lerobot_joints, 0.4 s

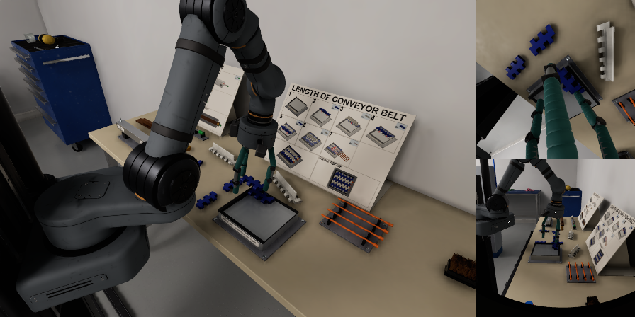R joints 16 -46 25 117 -7 52 -103, 453 119 84, -14 1 -99, 91 41 -12, 89. Torso joints 777. Base. Camera 188 -461 589, 31 78 -55, 93 -38 -1
{"j1.pos": 16.2, "j2.pos": -45.7, "j3.pos": 25.1, "j4.pos": 117.2, "j5.pos": -7.4, "j6.pos": 51.7, "j7.pos": -102.8, "grip.pos": 69, "t1.pos": 776.9, "forward.pos": 0.0, "left.pos": 0.0, "turn_left.pos": 0.0}

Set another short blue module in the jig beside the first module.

{"j1.pos": 23.9, "j2.pos": -39.6, "j3.pos": 25.7, "j4.pos": 113.3, "j5.pos": -10.4, "j6.pos": 56.3, "j7.pos": -116.4, "grip.pos": 68, "t1.pos": 776.8, "forward.pos": 0.0, "left.pos": 0.1, "turn_left.pos": 0.0}
